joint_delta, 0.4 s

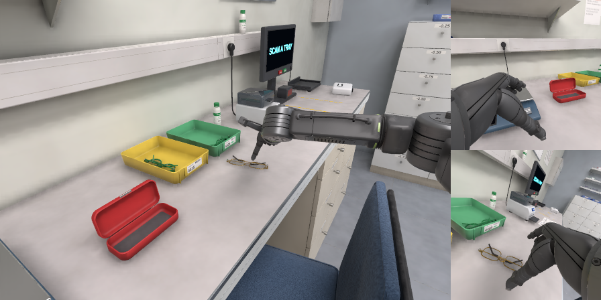R joints 86 74 -88 89 35 -73 109, 577 -569 89, 44 -13 -89, 18 -96 23, 61, tips 13 -11 103, 13 89 104, 5 37 63, -8 34 55, -18 33 50. L joints 33 39 -32 134 28 -62 73, 500 61 130, 33 -68 -66, -92 -8 -38, 81, tips 13 10 103, 18 -89 104, 3 -89 105, -11 -90 102, -24 -88 86. Torso joints 697. Camera 255 58 434, 52 -73 -45, -82 -57 -2

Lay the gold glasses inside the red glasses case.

R503424502356579507387479t500516501i500483501m500500500r500500500l500500500 L500500500499500501500500
